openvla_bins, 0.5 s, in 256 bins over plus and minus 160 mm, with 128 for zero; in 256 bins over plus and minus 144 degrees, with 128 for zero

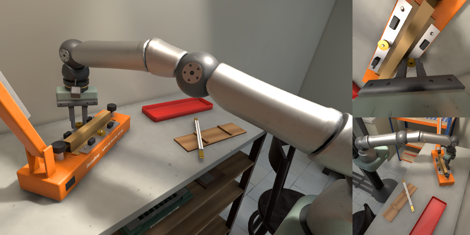R -313 20 713, -15 88 45, -89 8 -44, 22. Base. Camera 465, 13 -88 -45

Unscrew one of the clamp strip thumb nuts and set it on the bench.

129 117 122 128 129 128 0 128 128 128
